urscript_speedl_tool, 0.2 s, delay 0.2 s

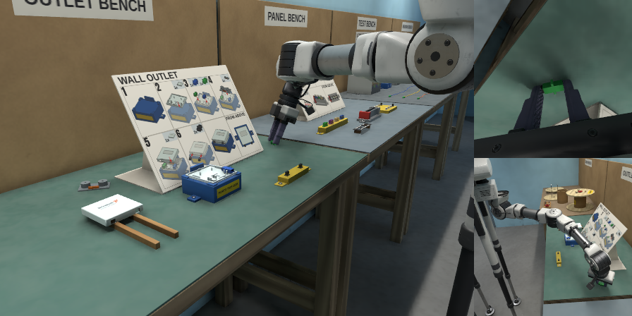R 122 323 1188, -35 93 -12, 32 0 -95, 30. Base. Camera 1139, 0 31 95, 100 1 0

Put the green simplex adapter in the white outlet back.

speedl(in_tool([-0.024, -0.003, -0.061, 0.00, 0.00, 0.00]), a=5)
rq_move(255)
set_base([0.000, 0.000, 0.00])
